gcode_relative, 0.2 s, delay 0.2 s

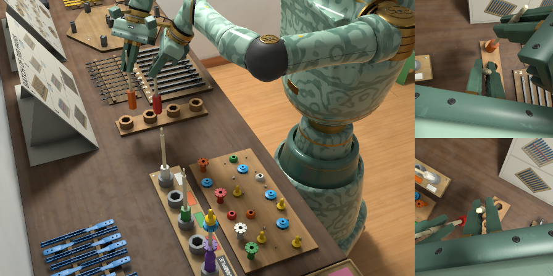R 606 -132 989, 41 36 -84, 67 -75 0, 8. L 546 -90 987, 52 -19 -84, -33 -94 1, 8. Base. Camera 834 966 1706, -29 -69 -66, -92 39 0

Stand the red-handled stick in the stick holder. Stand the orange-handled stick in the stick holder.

T1 G91 G1 X-11.1 Y9.5 Z6.0 A0.0 B-0.1 C-6.0 S0.0
T2 G91 G1 X-4.6 Y32.8 Z-0.2 A-0.1 B0.1 C6.0 S0.0
